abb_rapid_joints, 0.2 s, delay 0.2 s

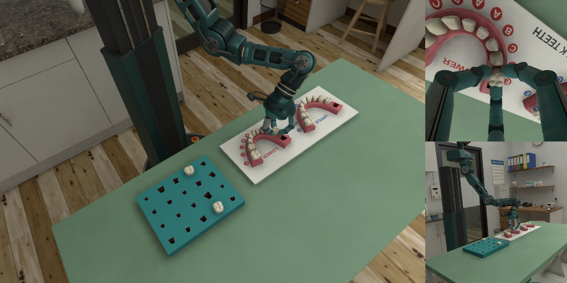R joints -7 27 66 -37 -110 -70, 500 -14 60, 0 0 -100, 35 94 0, 20, tips 0 -17 152, 17 10 152, -16 9 152. Torso joints 806. Base. Camera 702 -605 776, -39 48 -78, 83 56 -7
MoveAbsJ [-6.6,26.8,66.1,-37.1,-109.6,-70.3], vmax, fine, tool0;
g_MoveTo 19.7;
Set_thumb [0.0,-17.0,152.2];
Set_index [16.6,9.6,152.3];
Set_middle [-15.8,9.1,152.5];
Set_torso [806.4];
Set_base [0.0,0.0,0.0];

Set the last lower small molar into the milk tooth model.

MoveAbsJ [-6.6,26.9,63.7,-36.6,-107.7,-68.8], vmax, fine, tool0;
g_MoveTo 5.1;
Set_thumb [0.0,-10.5,149.6];
Set_index [8.2,5.0,148.4];
Set_middle [-7.6,4.6,148.6];
